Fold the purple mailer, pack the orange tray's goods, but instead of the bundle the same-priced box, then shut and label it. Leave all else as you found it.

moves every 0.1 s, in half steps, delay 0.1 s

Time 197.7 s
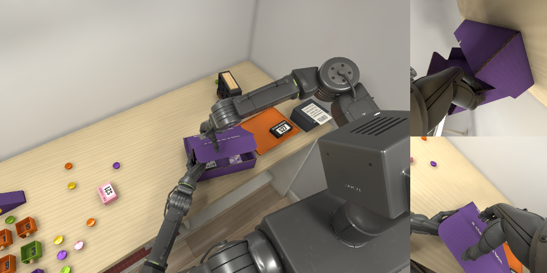C552 R502666375509598484450518585077t513494604i517584605m503584605r490584602l477583589e583601376 L485690379468496595405499468000t512468603i517458604m503457604r491457600l477458591e459684258

R504500500501500502500
hold
R503500501500500500500
R502504503497500499500
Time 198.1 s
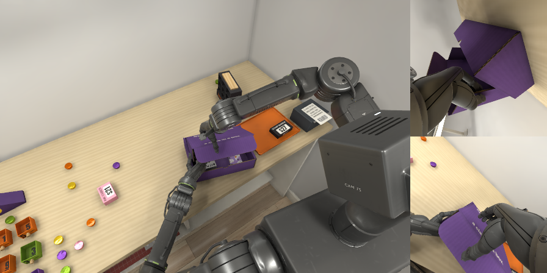C552 R502666375509598484450518585077t513494604i517584605m503584605r490584602l477583589e583601376 L485690379468496595405499468000t512468603i517458604m503457604r491457600l477458591e459683258

R503512505493500497500
R504522510487500494500
R505528511486498492500 Lt502478490i499517490m501502499r500502499l500502500
R505528511486498492500 Lt500494498i500504498m500501500r500501500l500501500
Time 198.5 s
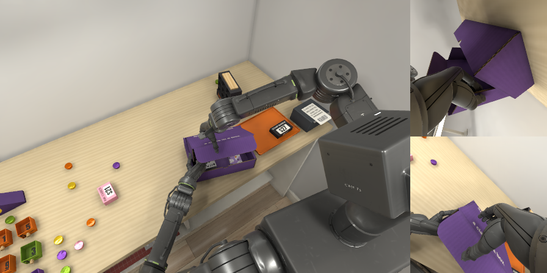C552 R502668376511597480451523584077t513494604i517584605m503584605r490584602l477583589e583603376 L485690379468496595405499468000t512468603i517458604m503457604r491457600l477458591e459683258

R503522508490498495500 L502500496t500501500i500499500m500499500r500499500l500499500
R503514505493500497500 L502502485t500501500i500498500m499498500r500498500l500498500
L504504469t500501499i500498500m500497500r500497500
L511508446t500501500i500498500m500497500r500497500l500498500
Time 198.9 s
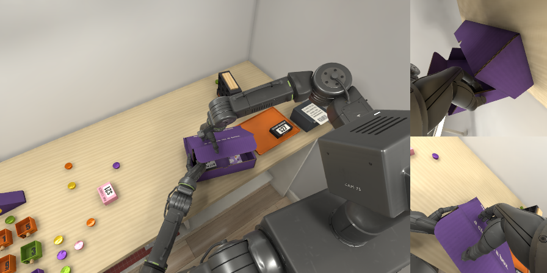C552 R502672377514596475451529582077t513494604i517584605m503584605r490584602l477583589e582607377 L485691378468497595405500468002t512470604i517456604m503455604r491456600l476457591e459683258

R503498498 L512510426t500506500i500491500m500492500r500494501l499488501
L502512413t500506501i500489501m500492501r500493501l500485500
L482508416497500499500i500491501m500493501r499493502l501489500
L453502437491500496500i500496501r499495501
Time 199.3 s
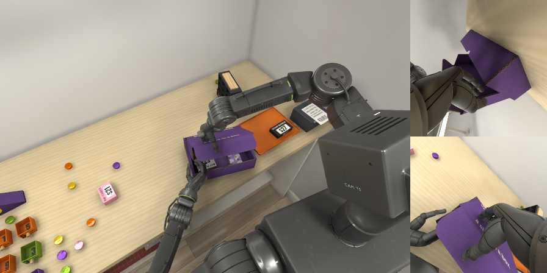C552 R502672377514596474451529582077t513494604i517584605m503584605r490584602l477583589e582607378 L485693367468497595405500468016t512475604i517447605m503447605r491449601l476444592e460681248

L431492470479498492500
Ri501499501 L421484517456494483500
L422476557435490473500r500499500e417408574
L424472582420486468500e421414607
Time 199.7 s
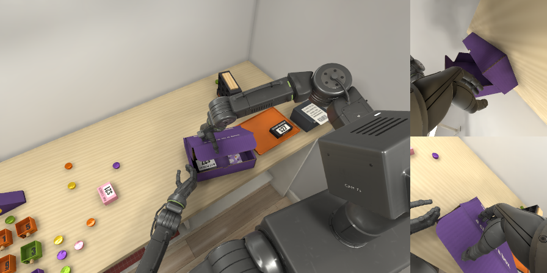C552 R502672377514596474451529582077t513494604i518585605m503584605r490584602l477583589e582607378 L475692363467512594406500467020t512477604i517445606m503445605r490445602l477442592e453670243

L427472589412484466500t500496500i500505500m501504500r500503500l500504500e440438626
Ri500499500 L435476596411486464500i500506500m501505500r500504500l500505500
L449482606414486462500t501496500i500506500m500505500l500505500
L470496628421488462500t501497501i500506500m500505500r500504500l500505500
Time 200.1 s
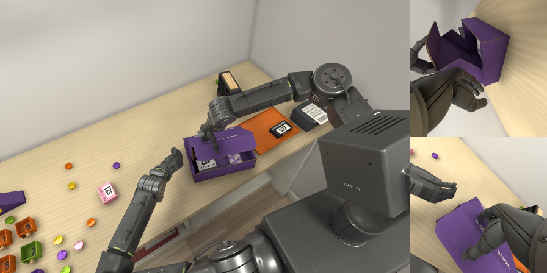C552 R502672377514596475451529582077t513494604i518584606m503584605r490584602l477583589e582607378 L463691377466558574409500458012t512474604i517449606m504449605r490448602l477446592e443660261

L488512648430486464500t500497501i500506500m500505500r500504500l500505500
Ri500499500 L502524663435486465500t500496500i500507500m500505500r500504500l500505500
L518532659439484468500t500494500m500505500r500504500l500506500
L544532633446488471500t500494500m500504500r500504500
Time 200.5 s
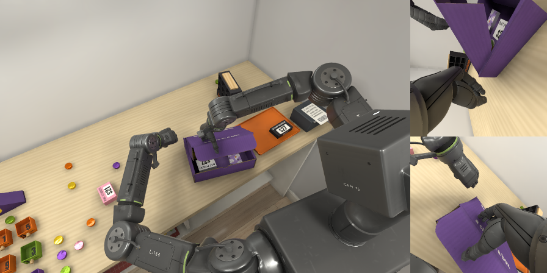C552 R502672377514596475451529582077t513494604i518584605m503584605r490584602l477583589e582607378 L459695399477587543413501451002t513470605i517456606m503455605r490452602l477452592e448664293

L572530599454490477500t500494500r500504500
L597526559465494482500t501491497i500505498m500503499r500504500
R502500496501500502500 L605524530473496487500t502482492i499510496m500505497
R503504498507500503500 L597520511475498487500t502485494i499509497m500504498
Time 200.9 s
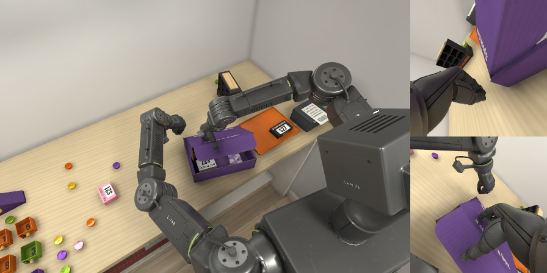C552 R502672377514596474451529582077t513494604i518584605m503584605r490584602l477583589e582607377 L470700414489598519415500447000t512464605i518457606m503458605r490457602l477456592e463659321

R502508499514502508500i500499500 L583516499475498487500t502487495
R502516503526502514500 L567510493476500485500t501497499i500504499m500501500
R502522506532502517500e500488496 L550506489477500486500t501500499i500503499e528484529
R500530512535500518500e497492495 L532502491484500489500i500502499m501500500
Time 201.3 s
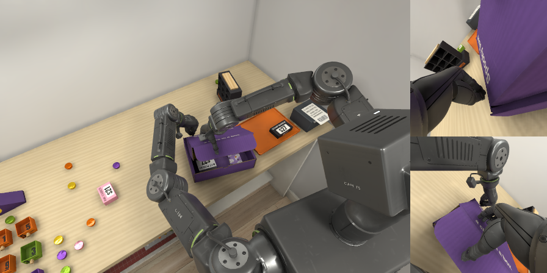C552 R502674378509598483450520585077t513494604i518583605m503584605r490584602l477583589e582606377 L483702414496600505416500446000t512464604i518457606m503459605r490458602l477456592e471658328

R497532518532500517500t499502501
R494534525523500514500i500501500 Lt500496499i500503499m500501500
R494534532515500509500 Li500503499
R491532539505500504500t499507502
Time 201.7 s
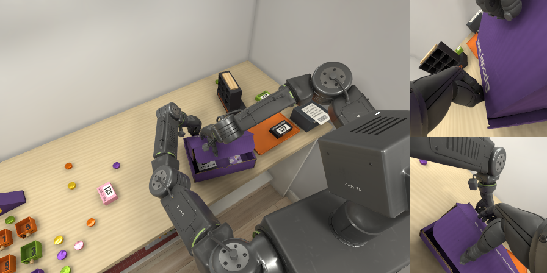C552 R501678381501600499450502586081t513490603i518584605m503584605r490584602l477583589e582605377 L486703413500600500416500446000t512465604i518457606m503459605r490458602l477456592e473657330

R493532538t499508502 Lt501494498i499504499m500501499
R498534523508500505500t498510502e495538510 Lt503482492i499510496m501504497
R502540506518500510500t498512503e498542511 Lt504478490i498513494m501505497
R506544494527500513500t498516504e494542509 Lt505475487i498515493m501507496
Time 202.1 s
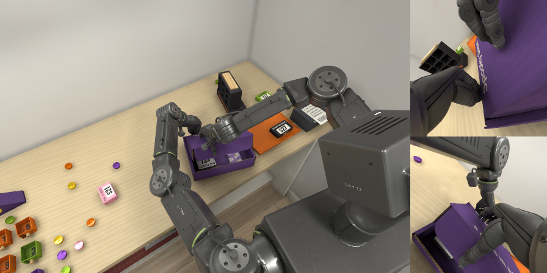C552 R500683386499600501450499586081t514486602i518584605m503584605r490584602l477583588e581609378 L485702414500600500416500446000t512462603i519458606m504459605r490458602l477456592e473656330

R507546493530500517500t497518504 Lt505474485i496517491m500508495
R504544495525500513500t497520504 Lt506472482i496519490m500510495
R502542496515500509500t498521504 Lt507469478i498522488m501511494
R503536498507500503500t499520504 Lt508469476i497523487m502512493
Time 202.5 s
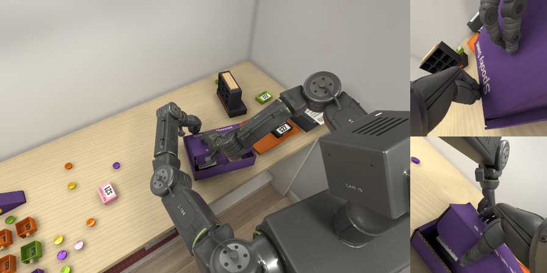C552 R500689384492599515450483585081t512489603i518584605m503584605r490584602l477583588e580614379 L485703414500600500416500446000t512456601i518458605m504458605r490458602l477456592e473656331

R503530498500500500500t500519504 Lt507468474i497524486
Rt500520504
R502516503494500499500 Lt507470476
R502514499490500495500t500521503i500496501
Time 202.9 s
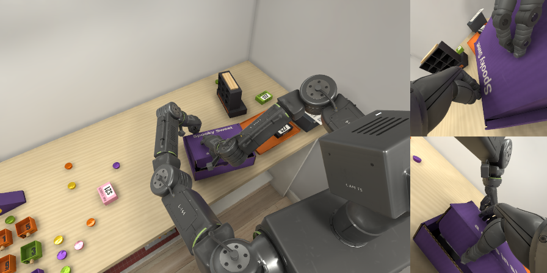C552 R501692382490598517450480584081t512492604i518587604m503587605r490584602l477583588e579617379 L485703414500600500416500446000t512455601i518459605m504458605r490458602l477456592e473656331

R503514493482502490500m501496501
R505514485474502486500t500520503i500494502m501495501
R505516478464500480500i500492502m501493502e504502502
R505522478454498477500i500489503m501490503e501506502
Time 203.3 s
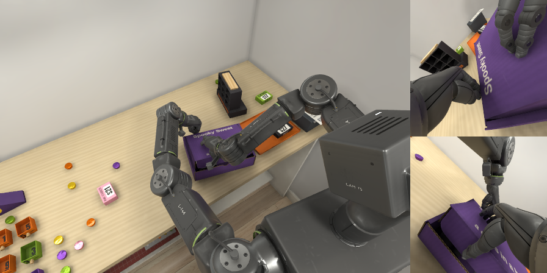C552 R501692380493599512450486586081t513497605i517591603m503592603r489586602l477583588e579617379 L486703414500600500416500446000t512455600i518459605m504458605r490458602l477456592e473656331

R503524479450498473500t499508501i501489503m501492503r500496501l500499500
R504522483453498475500t499509501i501488504m502490503r500495501l500498501
R503514486464498480500t499515501i500488503m501489502
Rt500512500r500502500l499504498 Lt505478483i498518491m500510495
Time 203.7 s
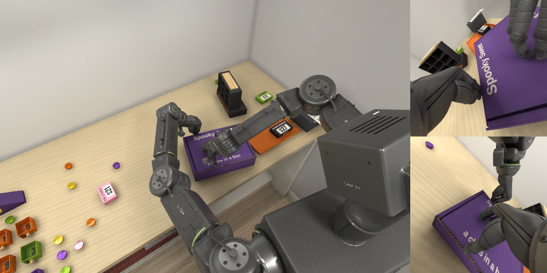C552 R502696377506599489450512586067t513505606i518581606m503588605r489582602l477580590e579618379 L486703414500600500416500446000t512454600i518459605m504458605r490458602l477456592e473657330

R505504492t500487498i500505498m500496500 Lt503484489i499513494m500507496
R505506492493500497500t500483498i500508498m501495501 Lt501492494i500509496m498505498
Rm501495501 Lt499499498i502504499m498500501
Rm501493502l500502499 Lt499506500i502500500m500499501
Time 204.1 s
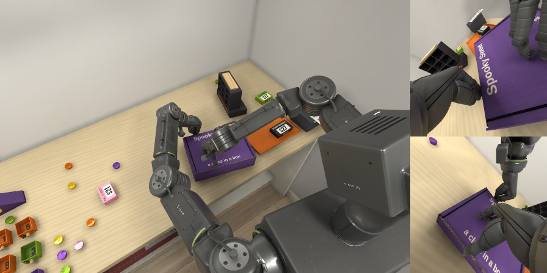C552 R502695376509598484450518585074t513498605i518583606m503587604r489584602l477582589e579618379 L486703414500600500416500446000t511455600i520461605m502459605r490458602l477456592e472657330

Lt499507501i499497501
Rm500495502 Lt498505501
Rt500498500i500501500m500496502r500501500l500502499 Li500499500
R503496498t500494499i500505499m500501502r500506500l499505497 L496492500505500504500m500499500
R503482498m500502502 L486482504513500509500t498504501
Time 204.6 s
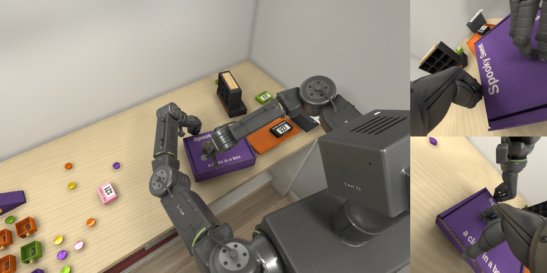C552 R502695376509598484450518585079t513494604i518585605m503586605r489585602l477584588e579618379 L486703413500600500416500446000t512458599i520460605m502459605r490458602l477456592e473657330

R506454498 L467462500515500509500i501499501
R509426504t500503501i500497501m500501500r500499500l500498501 L448438488513500509500m501500500e455472474
R532418520506496506500t500511501i500491501m500494499r500493500l500494503 L426418466503500501500e441446471
R561430540516492514500t500516501i500488501m500490499r500488500l500489504 L413408446491500494500i501499500e437422472
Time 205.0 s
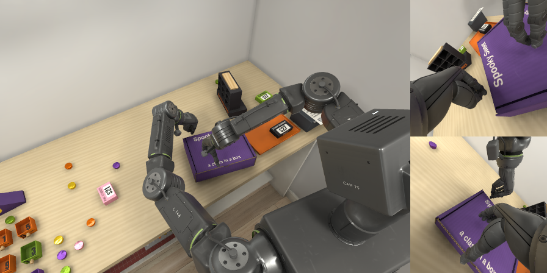C552 R503688376509598483450519585081t513491604i518587605m504587606r489589602l477583588e581616379 L480697414495600507416500446000t512458599i521459605m503460605r490458602l477456592e469656327

R590452563526488522500i500489500m500491499r500489500l500489503 L405416430486500492500t497511503i501493502m500493502r499493502l498495501e434418464
R610472579529486527500t500510500i500490500m500489500r500489500l500488501 L402434420487498499500t496528505i502475504m499473505r498477505l496478502e430424450
R620484587532486527500t500512500i500490500m500488500r500489500l500491499 L402456413492496505500t496547502i501457500m498457502r499459502l497464497e428438435
R622492588533486529500t500506500i500489500m500488500r500489500 L400474410494494509500t500541500i499461497m500461499r500465499l501467494e433444424
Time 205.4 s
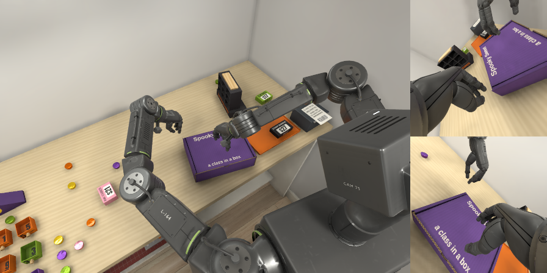C552 R516681387498600496444502583053t513508605i517572606m504574606r489574602l478567593e597609383 L465685403497600501416498446020t509475603i523443609m503443609r488443606l473442594e457644321

R624492587533486529500t500505500i500491500m500489500r500489500l499500499 L400486407495494510500t502528496i498475495m501476496r502479497e441454419
R624494587533484529500t500503500m500494500r500495500l499499500 L399492405496494512500t502512498i497489497m501489497r501488497l503491496e449468421
R625496589534484528500m500496500r500496500 L401494409496496512500t501504500l502495497e460482426
R624496590535484530500t499500500i500499500 L405494411496496512500t501501501e466484432
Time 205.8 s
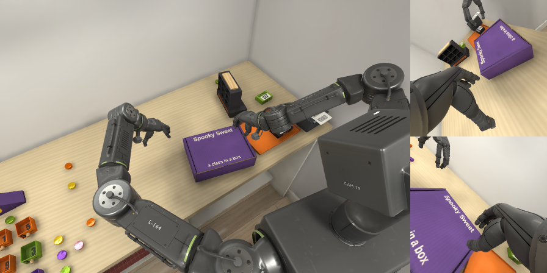C552 R534679402482598513439479576034t513515605i517562606m504562606r489563602l477564591e624612384 L449682389491600499418492443081t511510601i520413605m503411606r489412603l476414587e446637308

R624498590535486530500t500507499i500495499m500497499 L418494424498496511500t501500501i499499500r500499499e473480443
R624498590535486530500t500502500i500500499m500500499 L435496439498496508500e482482457
R625498591535486530500i500501500m500501500 L458496460499498506500i499500500
R625498591535486530500 Lt501500501i499500500
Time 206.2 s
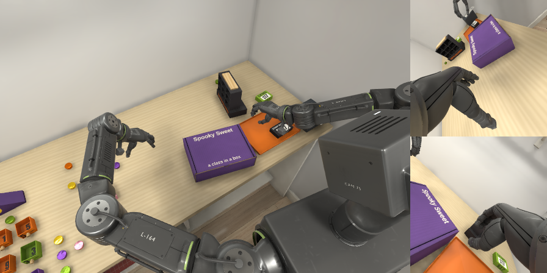C552 R552678416465589529438455565029t513519604i517559605m504560605r489562602l476563592e649622376 L436682378486599498420487442081t512511603i519411604m503410605r489410602l477415587e441634297

R614502582529486524500 L491498489i499500500
R594502566523490518500
R573502551519492514500
R557500542516494514500
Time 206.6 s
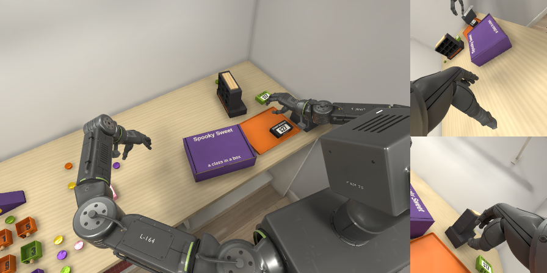C552 R568678429451578539441438552031t513518605i517561605m504561605r489562602l476563592e664634365 L434681376485599497420486442081t512511603i518411604m503410605r489410602l477415587e441633295

R547500536515494512500
R545500533513496509500
R538502526509498506500
R529502515
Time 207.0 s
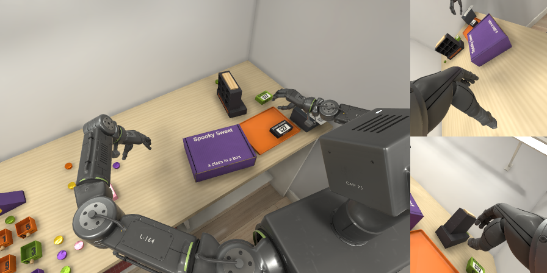C552 R575677435445572542443431544031t513518605i517561605m504561605r489562602l476563592e668647359 L434681376485599497420486442081t512511603i518411604m503410605r489410602l477415587e441633295

hold
hold
hold
hold
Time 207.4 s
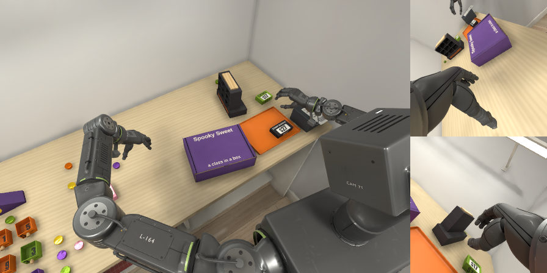C552 R578678437444571543444429543031t513518605i517561605m504561605r489562602l476563592e668654356 L434681376485599497420486442081t512511603i518411604m503410605r489410602l477415587e441633295

B499500498
B494500488
B487501471
B479502453
R506496494 L506494494501500502500 B473502440
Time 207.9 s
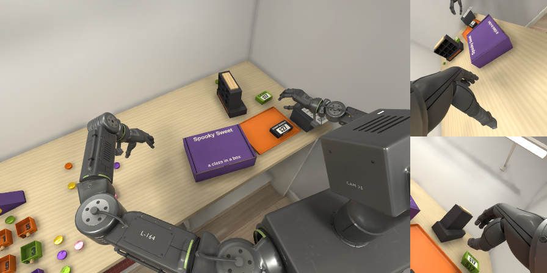C552 R584678435446571545446429545031t513518605i517561605m504561605r489562602l476563592e671654350 L438682379485599498418486445081t512511603i518411604m503410605r489410602l477415587e442633297

B469502433
B469503432
B472503438
B477502449
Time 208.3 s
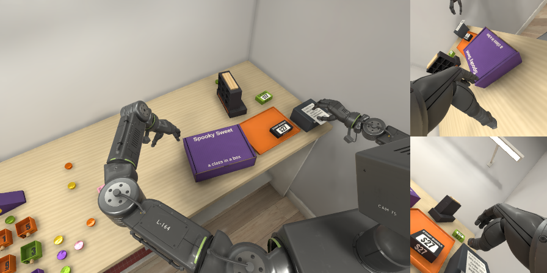C552 R616678417455571555455429554031t513518605i517561605m504561605r489562602l476563592e687654319 L463681389484599501409486460081t512511603i518411604m503410605r489410602l477415587e452633308

B485501466
B493500484
hold
hold
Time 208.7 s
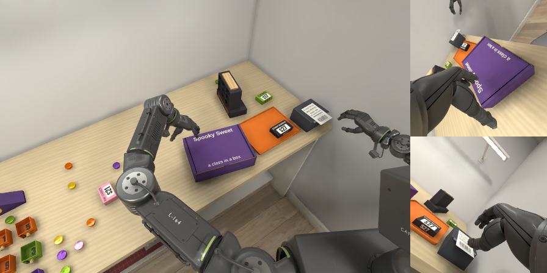C552 R633677405461570559461429559031t513518605i517561605m504561605r489562602l476563592e692654300 L478681393484599503406486470081t512511603i518411604m503410605r489410602l477415587e458633315

hold
hold
hold
hold
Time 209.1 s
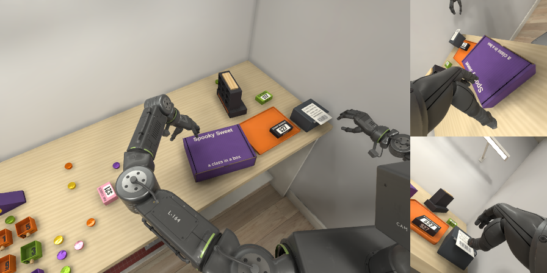C552 R633678406461571559461429559031t513518605i517561605m504561605r489562602l476563592e693654300 L477681393484599502406486470081t512511603i518411604m503410605r489410602l477415587e458633314

hold
hold
R502508506504500502500t500501500i500499500r500496500l500496500
R502520515509500506500t500506499i500496500m500498500
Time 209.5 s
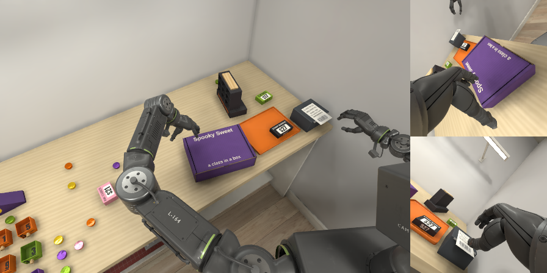C552 R633678405461571559461429559031t513518605i517561605m504561605r489562602l476563592e693654301 L477681393484599502406486470081t512511603i518411604m503410605r489410602l477415587e458633314

R508542528516500511500t500503500i500497500r500498500l500498500
R516560540524500515500t500503500r500499500l500499500
R521574548528502518500t500508498i500496499m500497499
R522582550529502519500t500501500i500498500m500499500
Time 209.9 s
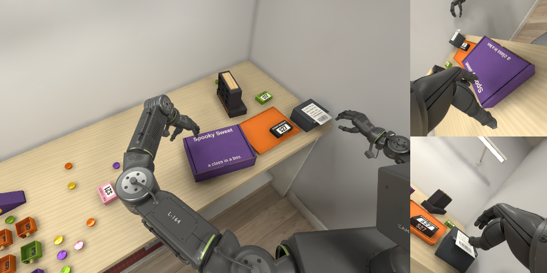C552 R633682410457565563463424553025t513521604i517558605m504560605r489558602l476560592e685670300 L477681393484599502406486470081t512511603i518411604m503410605r489410602l477415587e458633314

R516578547526502519500t500499500i501500500m500498500
R507568545525502517500t500496501i500501500
R494546542517502513500i500501500
R482526542
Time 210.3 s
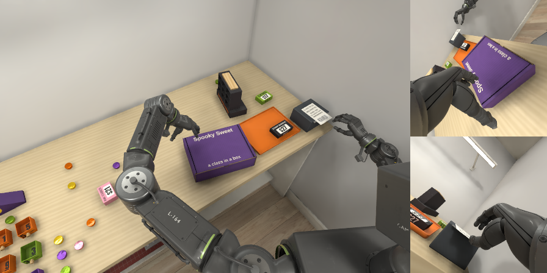C552 R636694418452550572472414542022t513523604i518557605m504557605r489558602l476559592e664689304 L477681393484599502406486470081t512511603i518411604m503410605r489410602l477415587e458633314

R475512542
R474504541
R474502538
R478500533
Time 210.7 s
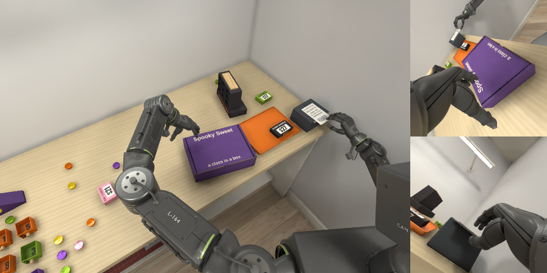C552 R633698425450545574475411538023t513522604i518557605m504557605r489558602l476559592e655690312 L477681393484599502406486470081t512511603i518411604m503410605r489410602l477415587e458633314

R483500522
hold
hold
Rt500503500i500498500m500498500r500496500l500497500
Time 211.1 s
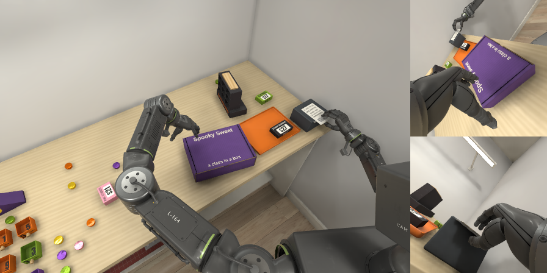C552 R630698429450545574475411538023t513522604i518557605m504557605r489558602l476559592e652688317 L477681393484599502406486470081t512511603i518411604m503410605r489410602l477415587e458633314

Rt500505500i500495500m500495500r500494500l500495500
Rr500494500l500495500
Rt500504500i500495500m500495500r500494500l500495500
Rt500504500i500495500m500495500r500494500l500495500
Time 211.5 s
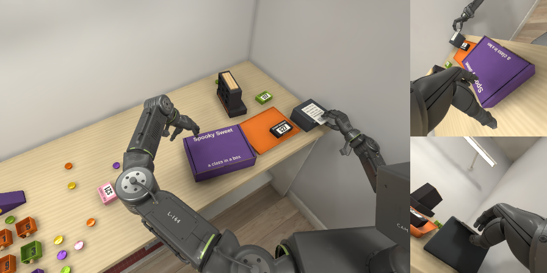C552 R630698429451546574475411538015t513526604i518553605m504553605r489553603l476555592e652688317 L477681393484599502406486470081t512511603i518411604m503410605r489410602l477415587e458633314

Rt500504500i500495500m500495500r500494500l500495500
Rt500504500i500495500m500495500r500494500l501495500
Rt500504500i500495500m500495500r500495499l501495500
Rt500505500i500494500m500495500l500495500
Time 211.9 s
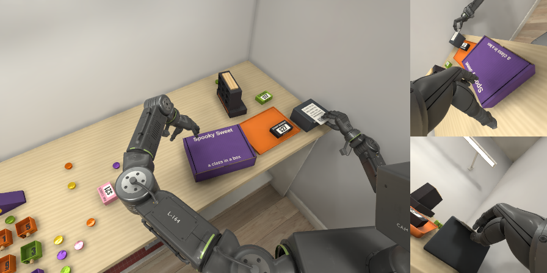C552 R630698429451546574475411538005t513530605i518547605m504547605r489545603l477549592e652688317 L477681393484599502406486470081t512511603i518411604m503410605r489410602l477415587e458633314

Rt500503500m500496500
Rt500505498i500497498m500499499l500495500
Rt501511496i499494497m500497498
Rt502515494i499492496m500496497r501498499
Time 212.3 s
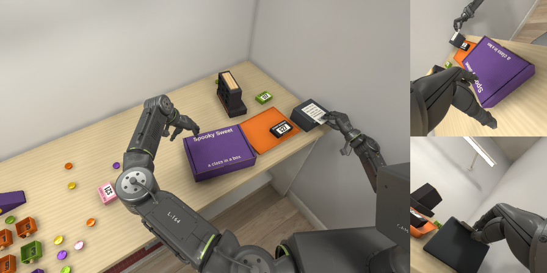C552 R630698429451545574475411538000t513532605i518544606m504545606r489543602l477544592e652688317 L477681393484599502406486470081t512511603i518411604m503410605r489410602l477415587e458633314

Rt501513495
Ri499491496m500494497l500499500
hold
hold
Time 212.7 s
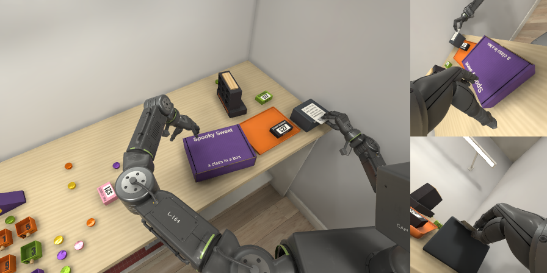C552 R630698429451545574475411538000t513535604i517544605m503545605r490543602l477541592e652688317 L477681393484599502406486470081t512511603i518411604m503410605r489410602l477415587e458633314

hold
R503500498
R506492494
R509482487
R513470480
